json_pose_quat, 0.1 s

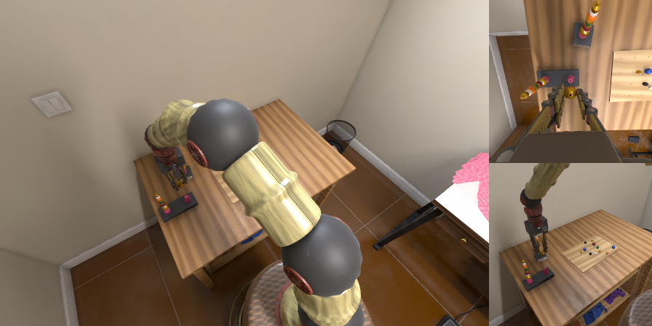R 555 356 193, 0 1 -100, 38 -93 0, 28. Base. Camera 50 184 977, 57 -11 -81, -18 -98 0
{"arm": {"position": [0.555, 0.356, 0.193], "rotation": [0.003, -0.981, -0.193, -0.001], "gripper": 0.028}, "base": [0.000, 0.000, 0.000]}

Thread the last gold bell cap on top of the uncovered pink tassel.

{"arm": {"position": [0.555, 0.355, 0.185], "gripper": 0.018}}
